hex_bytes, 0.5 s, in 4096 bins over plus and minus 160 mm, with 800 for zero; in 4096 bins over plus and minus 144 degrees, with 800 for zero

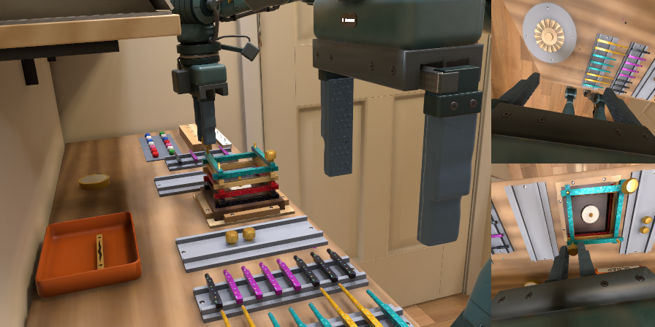R -77 210 783, 0 100 0, 41 0 -91, 17. L 82 120 298, 0 100 0, -28 0 96, 110. Base. Camera 322, -2 32 95, 100 6 0

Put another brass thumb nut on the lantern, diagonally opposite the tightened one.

8047F8875800800807EAB800800800800800800000800800800
